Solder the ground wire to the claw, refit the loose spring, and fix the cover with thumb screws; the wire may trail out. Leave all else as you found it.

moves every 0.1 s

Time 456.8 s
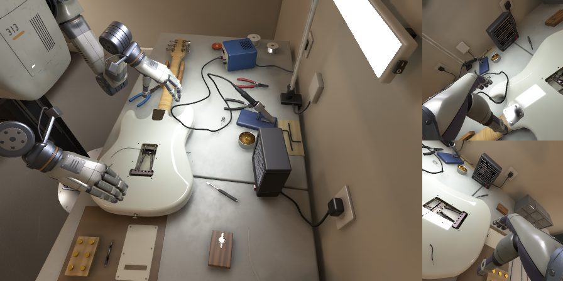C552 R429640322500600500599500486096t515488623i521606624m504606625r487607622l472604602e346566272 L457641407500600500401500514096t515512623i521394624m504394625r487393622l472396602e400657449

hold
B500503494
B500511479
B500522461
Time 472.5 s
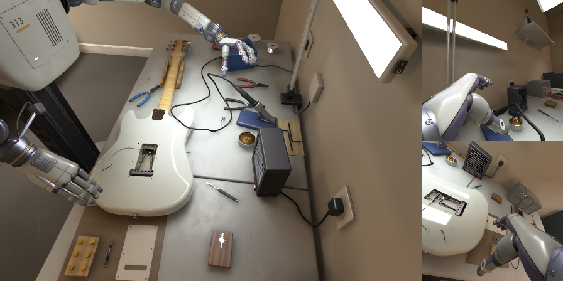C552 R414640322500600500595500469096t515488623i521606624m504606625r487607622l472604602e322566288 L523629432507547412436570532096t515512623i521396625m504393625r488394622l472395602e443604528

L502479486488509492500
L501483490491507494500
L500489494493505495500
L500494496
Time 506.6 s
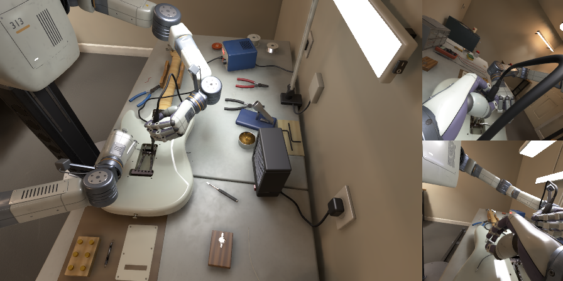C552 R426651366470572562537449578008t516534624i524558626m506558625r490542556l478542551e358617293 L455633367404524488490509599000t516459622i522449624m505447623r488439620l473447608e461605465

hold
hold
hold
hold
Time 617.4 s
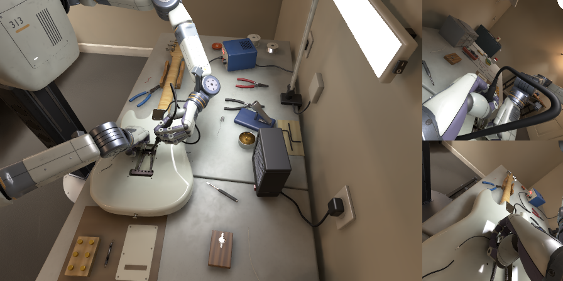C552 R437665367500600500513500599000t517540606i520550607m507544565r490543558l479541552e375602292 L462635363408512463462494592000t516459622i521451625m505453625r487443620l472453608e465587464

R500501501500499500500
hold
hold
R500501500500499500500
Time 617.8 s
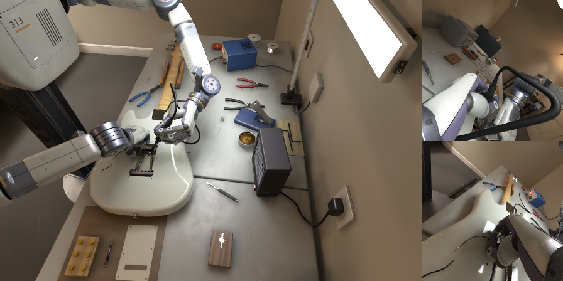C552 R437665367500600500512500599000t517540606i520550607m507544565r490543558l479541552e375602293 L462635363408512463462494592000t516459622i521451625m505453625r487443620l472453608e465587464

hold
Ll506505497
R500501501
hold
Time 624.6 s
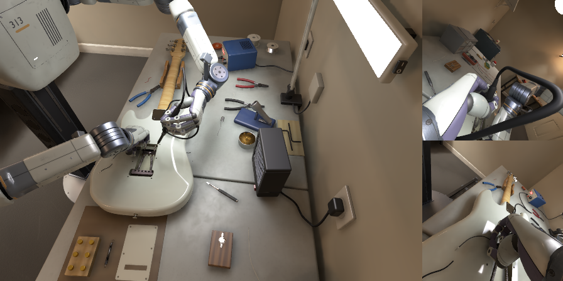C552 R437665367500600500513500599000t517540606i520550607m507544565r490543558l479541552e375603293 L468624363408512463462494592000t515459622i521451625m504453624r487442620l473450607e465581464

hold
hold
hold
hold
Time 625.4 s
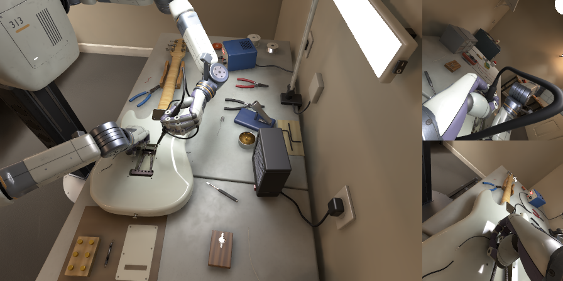C552 R437665367500600500513500599000t517540606i520550607m507544565r490543558l479541552e375603293 L468624363408512463462494592000t516459622i521451625m507454623r488442620l473450607e465581464

hold
hold
Li497526485l501503499
hold
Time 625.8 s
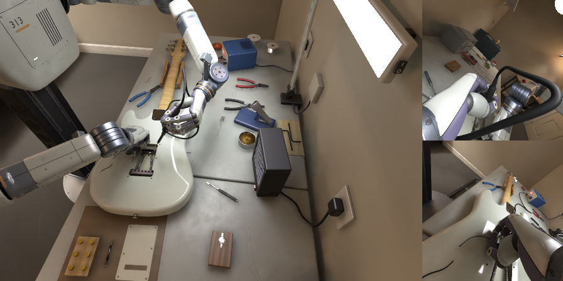C552 R437665367500600500513500599000t517540606i520550607m507544565r490543558l479541552e375603293 L468624363408512463462494592000t515459622i521451625m503454623r488443620l471451607e465581464

hold
hold
hold
hold
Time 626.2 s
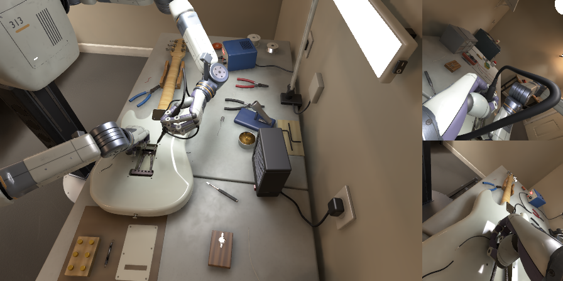C552 R437665367500600500513500599000t517540606i520550607m507544565r490543558l479541552e375603293 L468624363408512463462494592000t515459622i521451625m503454623r488443620l471452607e465581464

hold
hold
Lt504464480m502509494l502502500
hold
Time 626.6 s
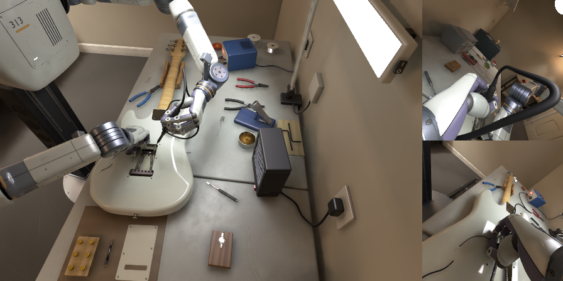C552 R437665367500600500513500599000t517540606i520550607m507544565r490543558l479541552e375603293 L468624363408512463462494592000t515459622i521451625m504454623r488443620l471452607e465581464

hold
hold
hold
hold
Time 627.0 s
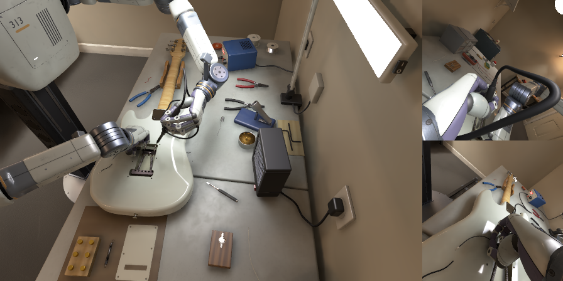C552 R437665367500600500513500599000t517540606i520550607m507544565r490543558l479541552e375603293 L468624363408512463462494592000t515459622i521451625m504454623r488443620l472452608e465581464

hold
hold
hold
hold
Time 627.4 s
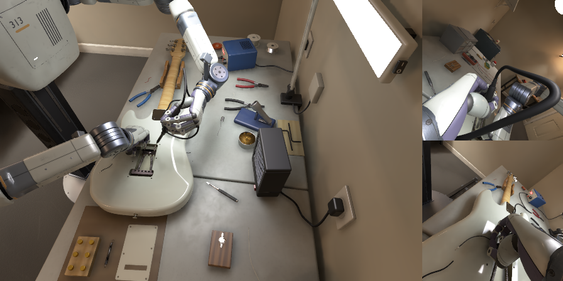C552 R437665367500600500513500599000t517540606i520550607m507544565r490543558l479541552e375603293 L468624363408512463462494592000t515459622i521451625m504454623r488443620l472452608e465581464

Lm501510493l501503499
hold
hold
hold
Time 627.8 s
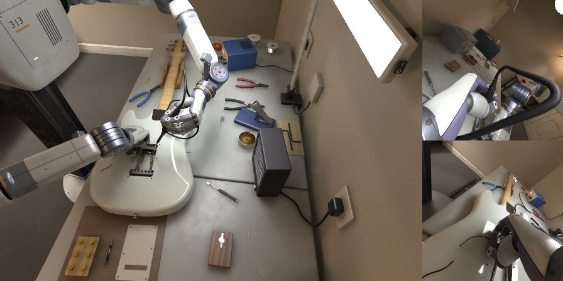C552 R437665367500600500513500599000t517540606i520550607m507544565r490543558l479541552e375603293 L468624363408512463462494592000t515459622i521451625m505454623r488443620l471452608e465581464

Lm500508495r500506497l503503499
hold
hold
hold
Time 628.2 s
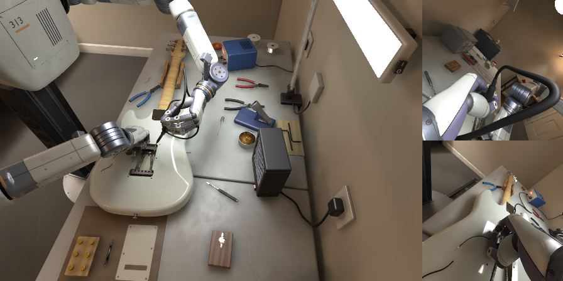C552 R437665367500600500513500599000t517540606i520550607m507544565r490543558l479541552e375603293 L468624363408512463462494592000t515459622i521451625m505454623r487443620l471453608e465581464

hold
hold
hold
hold
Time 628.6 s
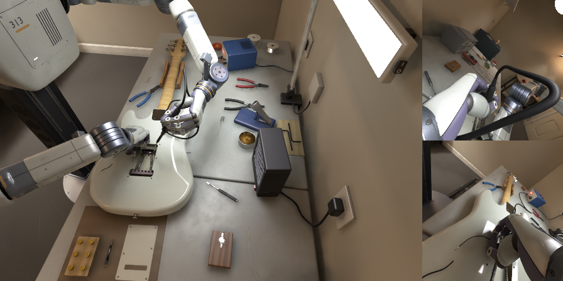C552 R437665367500600500513500599000t517540606i520550607m507544565r490543558l479541552e375603293 L468624363408512463462494592000t515459622i521451625m505454623r487443620l471453608e465581464

hold
hold
hold
hold
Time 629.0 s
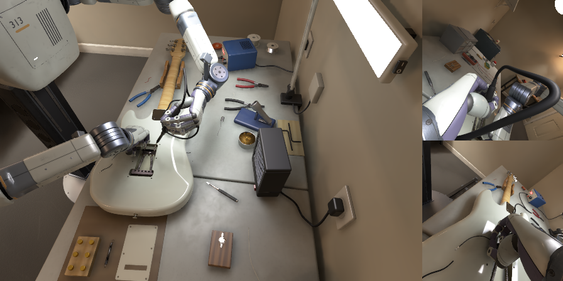C552 R437665367500600500513500599000t517540606i520550607m507544565r490543558l479541552e375603293 L468624363408512463462494592000t515459622i521451625m505454623r487443620l471453608e465581464

Lt504464480r501505498l504503499
hold
hold
hold
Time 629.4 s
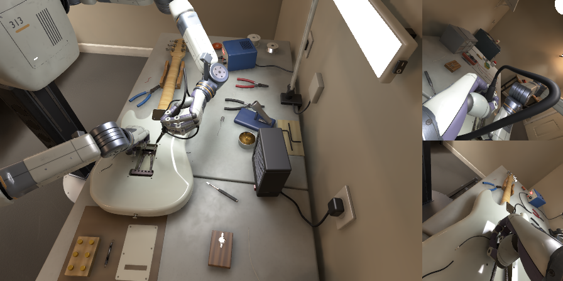C552 R437665367500600500513500599000t517540606i520550607m507544565r490543558l479541552e375603293 L468624363408512463462494592000t515459622i521451625m505454623r487443620l471453608e465581464

hold
Lm500509494l504504498
hold
hold
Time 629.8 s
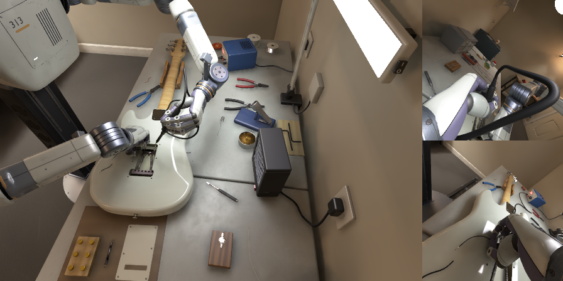C552 R437665367500600500513500599000t517540606i520550607m507544565r490543558l479541552e375603293 L468624363408512463462494592000t516459622i521451625m505454623r487443620l471453608e465581464

hold
hold
hold
hold
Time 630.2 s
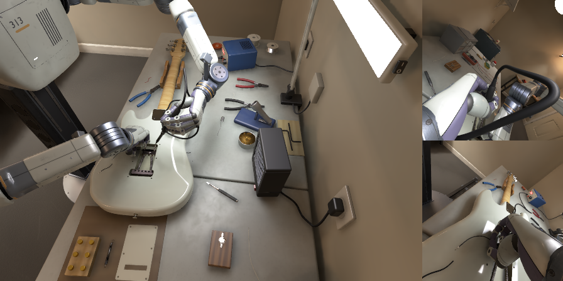C552 R437665367500600500513500599000t517540606i520550607m507544565r490543558l479541552e375603293 L468624363408512463462494592000t516459622i521451625m506455623r487443620l471453608e465581464

hold
hold
hold
hold
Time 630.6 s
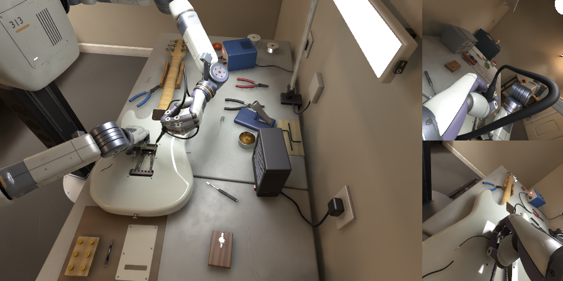C552 R437665367500600500513500599000t517540606i520550607m507544565r490543558l479541552e375603293 L468624363408512463462494592000t516459622i521451625m506455623r487443620l471453608e465581464

hold
hold
hold
Ll505503498
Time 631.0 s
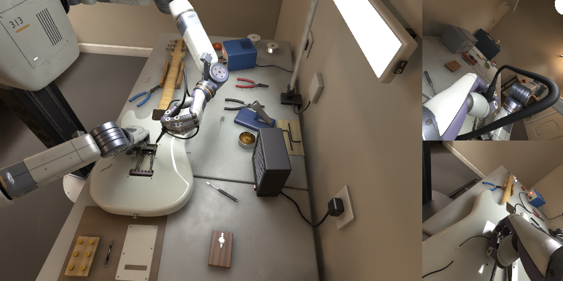C552 R437665367500600500513500599000t517540606i520550607m507544565r490543558l479541552e375603293 L468624363408512463462494592000t516459622i521451625m506455623r487443620l471453608e465581464

hold
hold
hold
hold
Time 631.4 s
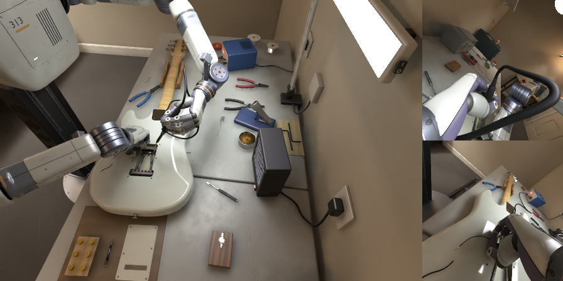C552 R437665367500600500513500599000t517540606i520550607m507544565r490543558l479541552e375603293 L468624363408512463462494592000t516459622i521451625m506455623r487443620l471453608e465581464

hold
hold
hold
hold
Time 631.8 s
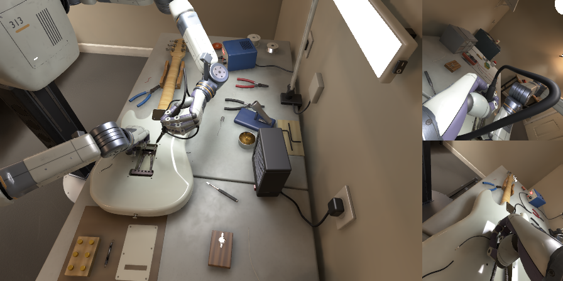C552 R437665367500600500513500599000t517540606i520550607m507544565r490543558l479541552e375603293 L468624363408512463462494592000t516459622i521451625m506455623r487443620l471453608e465581464

hold
hold
hold
Ll506504498
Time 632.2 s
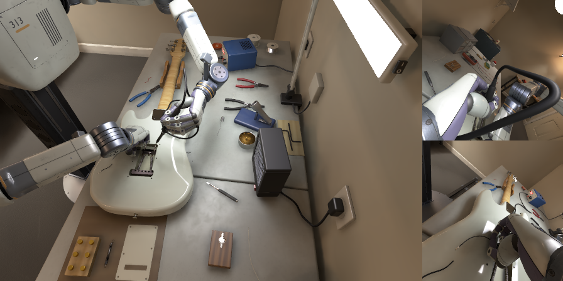C552 R437665367500600500513500599000t517540606i520550607m507544565r490543558l479541552e375603293 L468624363408512463462494592000t516459622i521451625m506455623r487443620l471453608e465581464

hold
hold
hold
hold
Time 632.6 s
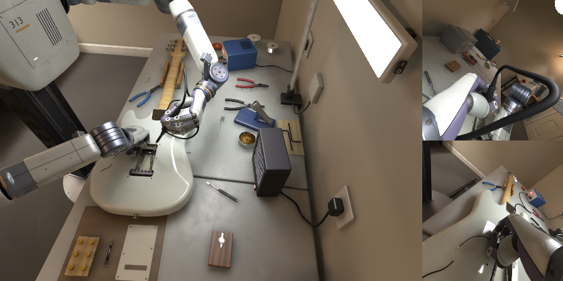C552 R437665367500600500513500599000t517540606i520550607m507544565r490543558l479541552e375603293 L468624363408512463462494592000t516459622i521451625m506454623r487443620l472453608e465581464

hold
hold
hold
hold
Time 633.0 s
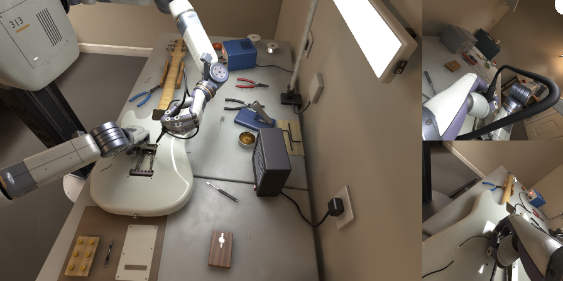C552 R437665367500600500513500599000t517540606i520550607m507544565r490543558l479541552e375603293 L468624363408512463462494592000t516459622i521451625m506454623r487443620l472453608e465581464

hold
Ll507504497
hold
hold
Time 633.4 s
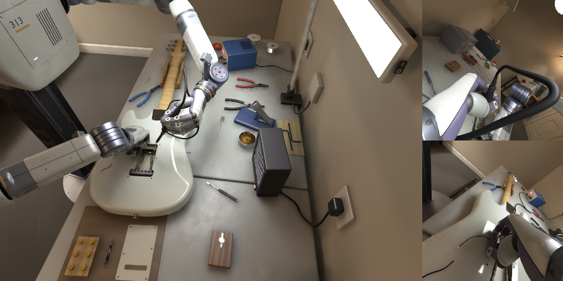C552 R437665367500600500513500599000t517540606i520550607m507544565r490543558l479541552e375603293 L468624363408512463462494592000t516459622i521451625m506455623r487443620l472453608e465581464

Ll506502498
hold
hold
hold
